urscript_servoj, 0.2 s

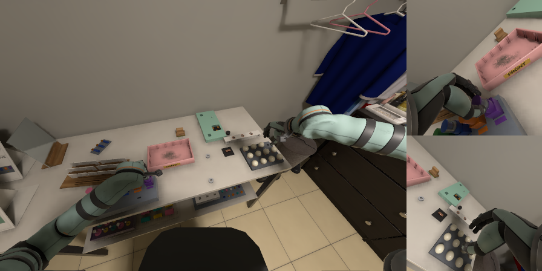R joints 56 82 -60 122 74 -66 72, 460 -273 251, 0 0 -100, 99 17 0, 29, tips 13 19 105, 20 61 105, 6 61 105. L joints 10 42 -31 130 46 -121 113, 370 255 119, 0 1 -100, -88 -47 0, 20, tips 13 -22 105, 20 -53 106, 5 -56 106. Torso joints 342. Base. Head 0 45. Camera 93 0 672, 68 0 -74, 0 -100 0
servoj([0.9836, 1.4349, -1.0475, 2.1320, 1.3000, -1.1465, 1.2651]) # right
rq_move(162) # right
set_thumb([0.013, 0.019, 0.105]) # right
set_index([0.020, 0.061, 0.105]) # right
set_middle([0.006, 0.061, 0.105]) # right
servoj([0.1726, 0.7257, -0.5368, 2.2639, 0.8047, -2.1200, 1.9758]) # left
rq_move(192) # left
set_thumb([0.013, -0.022, 0.105]) # left
set_index([0.020, -0.053, 0.106]) # left
set_middle([0.005, -0.056, 0.106]) # left
set_torso([0.342])
set_base([0.000, 0.000, 0.0000])
set_head([0.0013, 0.7860])

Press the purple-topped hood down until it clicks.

rq_move(161) # right
set_thumb([0.013, 0.018, 0.105]) # right
rq_move(243) # left
set_thumb([0.014, -0.032, 0.103]) # left
set_index([0.019, -0.053, 0.105]) # left
set_middle([0.005, -0.052, 0.104]) # left
set_base([0.000, 0.000, 0.0004])
